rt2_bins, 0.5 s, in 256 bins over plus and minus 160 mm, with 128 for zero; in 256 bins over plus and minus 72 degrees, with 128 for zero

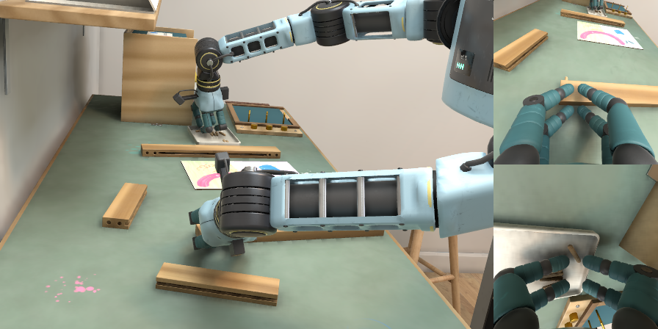R 511 -560 4, -10 -30 -95, 29 -92 26, 14, tips 19 -15 108, 19 16 109, -19 16 109, -19 -16 109. L 544 101 29, 4 -84 -54, -98 -14 14, 4, tips 19 10 131, 19 -10 131, -19 -10 131, -19 10 131. Base. Camera 645 887 396, -16 -94 -31, -99 13 10

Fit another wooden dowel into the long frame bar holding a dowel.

0 128 128 128 128 128 128 253 127 135 127 128 122 128 128 122 128 128 134 128 128 128 128 128 128 128 245 128 128 128 128 128 128 128 128 128 128 128 128 128 128 128
